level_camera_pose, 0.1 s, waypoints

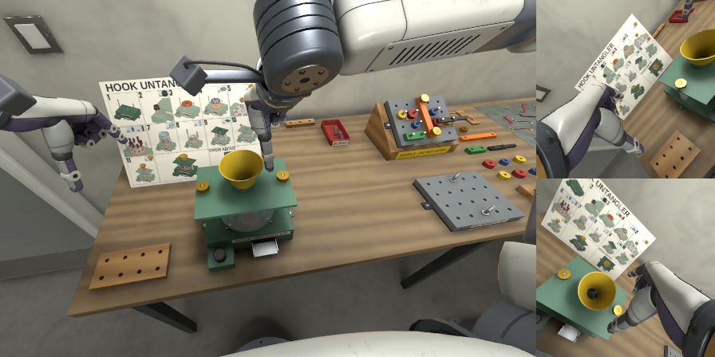R -13 258 317, 1 100 0, -25 0 97, 71, tips 15 -12 123, 15 105 124, 7 43 74, -10 41 65, -21 39 60. L -287 257 272, 0 100 0, -18 0 -98, 71, tips 15 12 123, 15 -104 124, 6 -44 74, -10 -40 66, -22 -39 60. Base. Head -10 49. Camera 524, 0 75 66, 100 0 0
R497565329501600500475500597071t500500500i500500500m500500500r500500500l500500500 L428564318500600500482500402071t500500500i500500500m500500500r500500500l500500500 B500500500 E500500

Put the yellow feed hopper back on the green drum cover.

R516564333501600501471500596073t500499500m500500499r500499501 L428564318500600500481500402070t500499500i500498499 E495500
